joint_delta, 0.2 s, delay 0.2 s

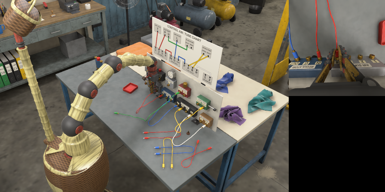R joints 0 41 20 56 -1 57 13, 806 -11 95, 7 -2 -100, 22 98 -1, 11. Torso joints 169. Base. Camera -584 -1046 1394, 61 50 -61, 62 -78 -2

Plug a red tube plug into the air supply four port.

R500500500500500501500515 B500500500
